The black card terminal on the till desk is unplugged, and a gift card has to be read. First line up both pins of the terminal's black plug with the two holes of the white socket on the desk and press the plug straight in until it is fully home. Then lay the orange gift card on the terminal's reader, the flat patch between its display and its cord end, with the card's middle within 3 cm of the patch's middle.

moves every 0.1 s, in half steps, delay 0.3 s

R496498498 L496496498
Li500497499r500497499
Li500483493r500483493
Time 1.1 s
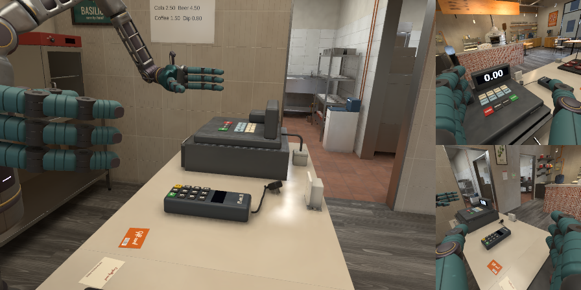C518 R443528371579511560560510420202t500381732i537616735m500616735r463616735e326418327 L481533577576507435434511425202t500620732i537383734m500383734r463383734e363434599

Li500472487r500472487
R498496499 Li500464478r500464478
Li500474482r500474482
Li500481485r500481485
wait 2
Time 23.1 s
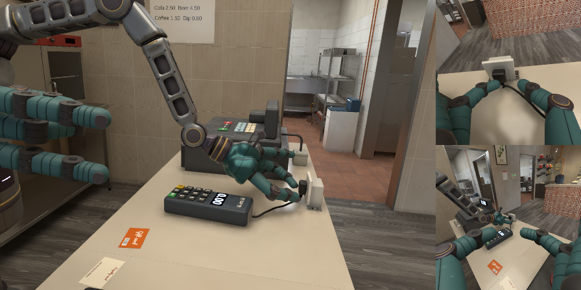C518 R442528371579510560560510420054t500458714i537664706m500540717r463662709e326417327 L560602465588546491483515403042t500538732i537336707m500467732r463336707e426468490

L533490487m500492506
Lm500491507
Lm500490507
Lm500489508
L525490490m500488508
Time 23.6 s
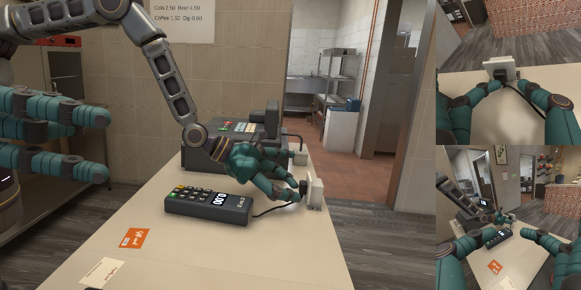C518 R442528371579510560560510420054t500458714i537664706m500540717r463662709e326418327 L560602465588546493485515402040t500538732i537336707m500469731r463336707e425469489

L510490494m500487508
L501490498m500486507
L495486502
R497498505497500501500 L491480505
R496500507495500502500 L486470506m500490502
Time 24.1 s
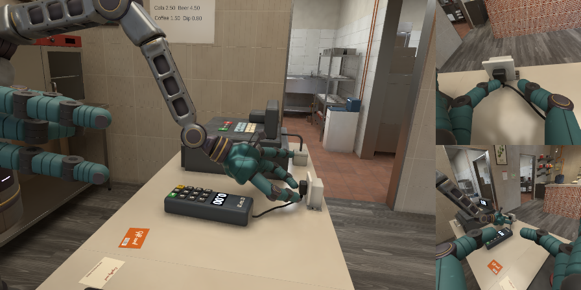C518 R442528371579510560559510420054t500458714i537664706m500540717r463662709e326418327 L559602464589546493485515402042t500538732i537336707m500467735r463336707e425468488

R496506513489498504500 L471460508m500494500
R497514519484498505500 L455450505m500505497
R501522525476496508500 L444436506m500509496e479432503
R503532530467494513500 L433426505m500508496
R506542538458492517500 L426422510
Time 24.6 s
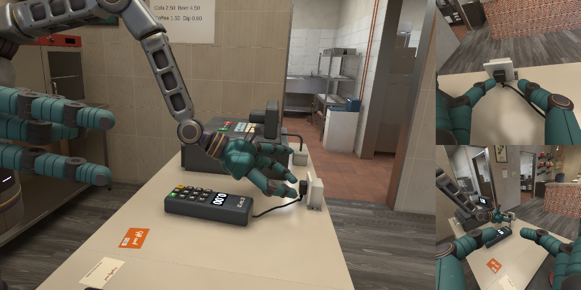C518 R443530372579514560560509420054t500458714i537664706m500540717r463662709e326416328 L556598465589545491482515403055t500538732i537336707m500455739r463336707e425462492

R508550548450490520500 L421422517
R507554555447488523500 L417422524
R507556555446486525500 L410418525
R507558555446482525500 L408416524e446412518
R507558555447480527500 L406414523e440414517
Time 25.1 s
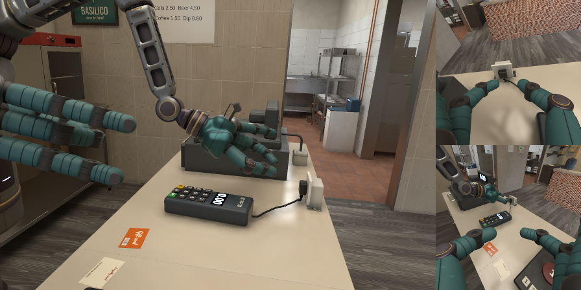C518 R444542381571541557566490425054t500458714i537664706m500540717r463662709e328407339 L537579467589545490481515403045t500538732i537336707m500465734r463336707e414436496

R508552548452482525500e549484555 L416424521
R508538538462486519500e549490551 L435442519
R506530528471488515500e549492551 L455458516
R505528527475488515500e555490560 L463464515
R502530528477488515500e560490572 L464464518501500503500
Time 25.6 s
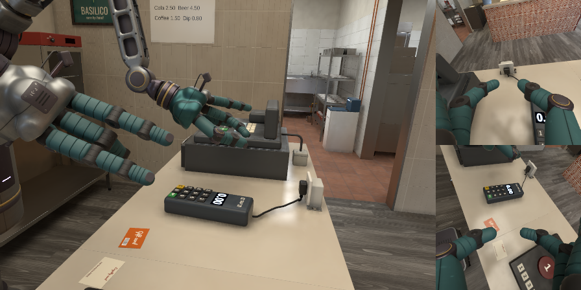C518 R446558393551575542580477444054t500458714i537664706m500540717r463661709e337402351 L514559472588545489481514403045t500538732i537336707m500465734r463336707e400415503

R504528529478488514500e566490584 L464464532500500504500
R502532528478488514500e570494592 L467462544499502506500
R502534528477488515500e571498600 L467464553500502509500
R503546530474486516500e579508612 L472462566499502511500
R503558535472482520500e590520626 L477462584499502515500
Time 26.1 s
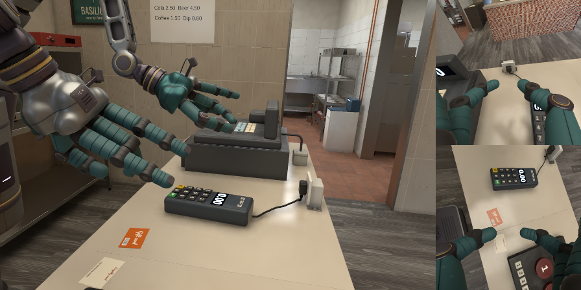C518 R447566398539586533587477457054t500458714i537664706m500540717r463661709e347400363 L506552476588547490481514403045t500538732i537336707m500465734r463336707e393408507

R504568538472480522500e598534637 L480460604499504520500
R505574536472482522500e598544641 L479456615497506523500
R502580532474484521500 L476456617499504524500
R501582530478484518500 L474456612497504523500
R500578522481486515500 L477464591499504520500
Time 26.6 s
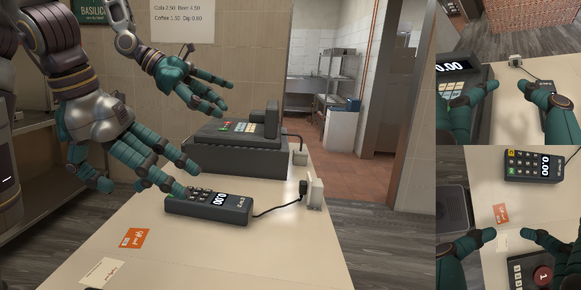C518 R449579405522595520595483474054t500458714i537664706m500540717r463661709e365403387 L499544494582556487477512403045t500538732i537336707m500465734r463336707e379397525

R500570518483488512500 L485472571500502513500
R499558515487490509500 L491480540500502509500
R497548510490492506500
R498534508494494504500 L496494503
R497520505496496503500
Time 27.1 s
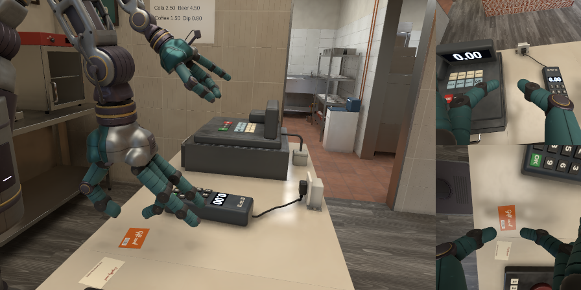C518 R450598412505600505599496489054t500458714i537664706m500540717r463661709e384418413 L494536518571569484472506404045t500538732i537336707m500464734r463336706e360391546

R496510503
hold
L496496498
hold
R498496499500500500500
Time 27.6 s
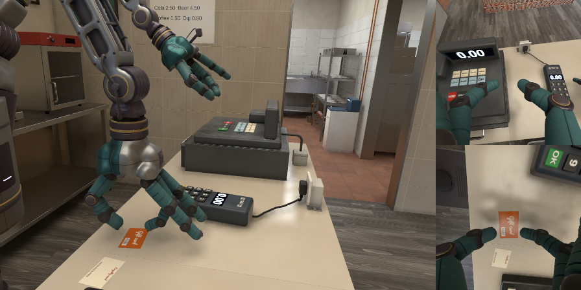C518 R450607414499600500600501494054t500458714i537664706m500540717r463661709e390426421 L494535521569570483472505404045t500538732i537336707m500465734r463336706e358391549

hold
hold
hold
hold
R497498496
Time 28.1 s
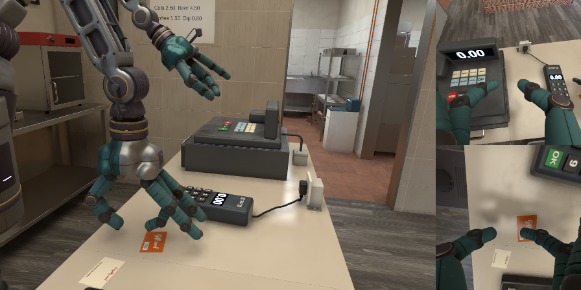C518 R450607414500600500600500494054t500458714i537664706m500540717r463661709e390426422 L494535521569570483472505404045t500538732i537336707m500465734r463336706e358392549

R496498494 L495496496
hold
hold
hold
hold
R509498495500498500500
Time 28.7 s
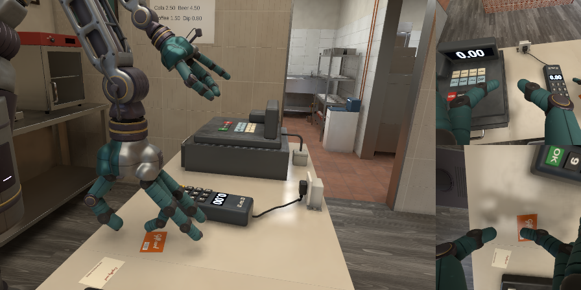C518 R450607413500600500600500494054t500458714i537664706m500540717r463661709e390426421 L494535520570570483472505404045t500538732i537336707m500465734r463336706e358391549

R520502492500496500500
R537506487500494500500
R546510483500492500500 L497496496
R551510483501492498500
R543512485501492498500
R527516491
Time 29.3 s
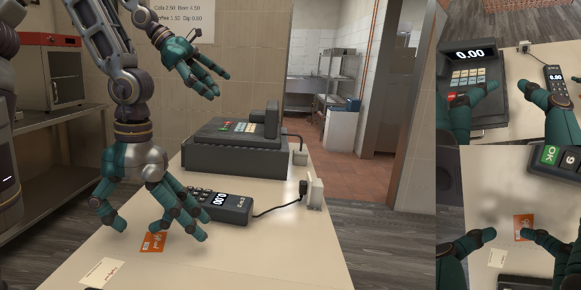C518 R454608412499600500600501497054t500458714i537664706m500540717r463661709e392428420 L493535520570570483472505404045t500538732i537336707m500465734r463336706e358391549

R511520496500498496500
R501520498
R498516499
R496518498
R496520498t500500502
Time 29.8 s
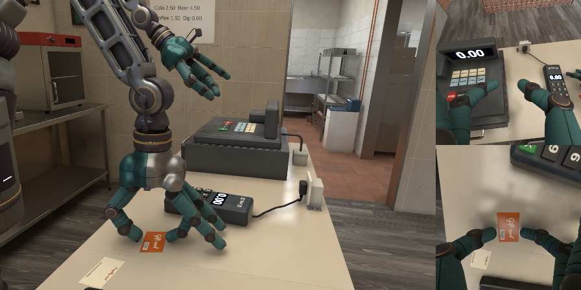C518 R463613410499600500600501502054t500458714i537664706m500540717r463661709e397436418 L494535520570570483472505404045t500538732i537336707m500465734r463336706e358391549

hold
Rm500500502
Rt500500503 L499496497
Rt500500504m500500503
hold
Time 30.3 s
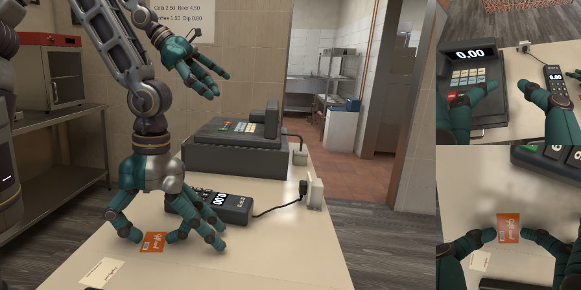C518 R463613410499600500600501502054t500458712i537664706m500540715r463661709e397437418 L493535520570570483472505404045t500538732i537336707m500465734r463336706e359391549

Rt500506496m500495496r500503497
Rm500495495
Rt500505496
Rm500497499
Rm500495500
Rt500498505m500500501
Ri500495504m500498500r500501499
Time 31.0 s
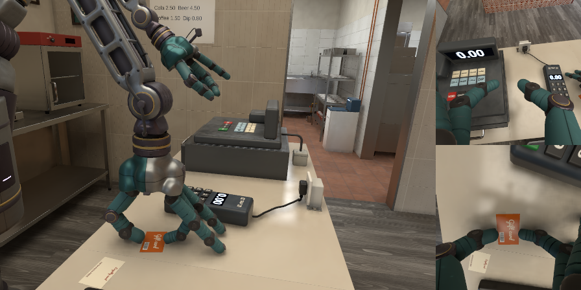C518 R463615410500600500600500502043t500463707i537664706m500534710r463661710e398438418 L494535520569570483472505404045t500538732i537336707m500465734r463336706e359391549

R496506498i500490508r500496503
R496504498500500500500t500501500i500490508m500496499r500494505
R496496498t500502498i500490508m500495499r500494505
R495486497i500490507r500495504
R492474498i500490507r500496503
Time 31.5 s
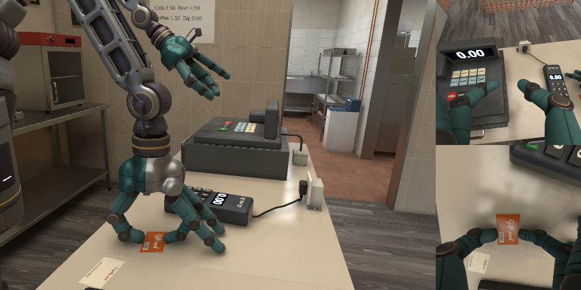C518 R463615410500600500600500502044t500461709i537659711m500534711r463658712e397438418 L493535520570570483472505404045t500538732i537336707m500465734r463336706e358391549

R494462499t500503498i500489507r500497502
R498454499i500491506
R498462499
hold
R496494498
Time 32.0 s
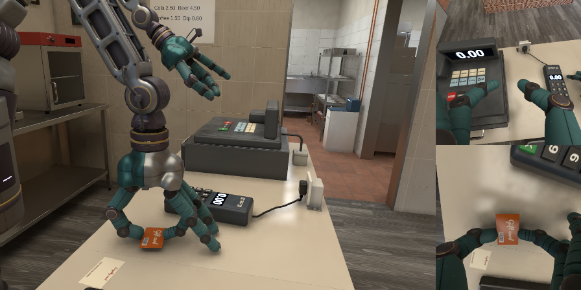C518 R463611409501600500600499502044t500461708i537645721m500533711r463648720e395434418 L494535520569570483472505404045t500538732i537336707m500465734r463336706e358391549

hold
hold
R501490503
R505484504
R510472507
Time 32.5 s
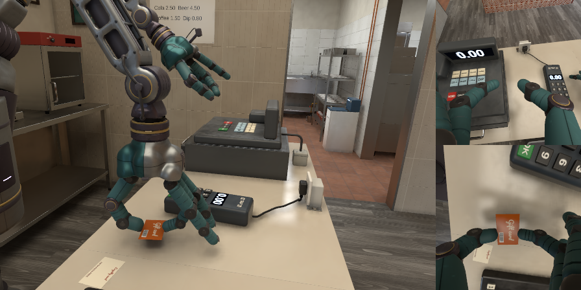C518 R463606409500600500600500502044t500461708i537639725m500534711r463645722e394431418 L494535520569570483472505404045t500538732i537336707m500465734r463336706e358391549

R514462507500502500500
R524448514500504500500e492492521
R533440519500506500500e494496526
R546440529500508500500
R559446534499510502500
